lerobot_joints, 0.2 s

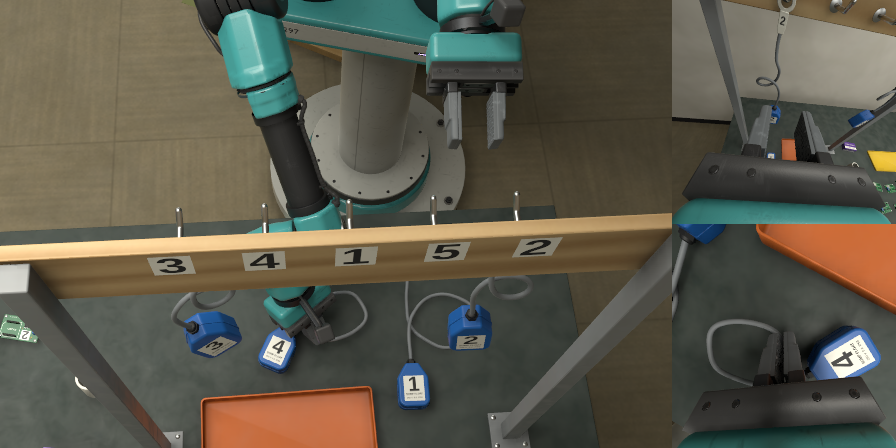R joints -17 61 84 -7 20 -33, 744 12 30, 27 37 -89, 80 -60 0, 5. L joints -21 13 106 -111 40 -77, 676 170 593, 95 20 -25, 20 -98 -2, 31. Camera 1169 107 1379, -42 -7 -91, -20 98 2
{"right_j1.pos": -17.0, "right_j2.pos": 60.8, "right_j3.pos": 84.1, "right_j4.pos": -7.1, "right_j5.pos": 19.5, "right_j6.pos": -32.7, "right_grip.pos": 6, "left_j1.pos": -21.2, "left_j2.pos": 13.2, "left_j3.pos": 105.7, "left_j4.pos": -111.1, "left_j5.pos": 39.8, "left_j6.pos": -76.9, "left_grip.pos": 33}

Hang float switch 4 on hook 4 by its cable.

{"right_j1.pos": -15.9, "right_j2.pos": 59.7, "right_j3.pos": 83.3, "right_j4.pos": 11.7, "right_j5.pos": 15.5, "right_j6.pos": -51.7, "right_grip.pos": 0, "left_j1.pos": -21.2, "left_j2.pos": 13.2, "left_j3.pos": 105.7, "left_j4.pos": -111.1, "left_j5.pos": 39.8, "left_j6.pos": -76.9, "left_grip.pos": 33}
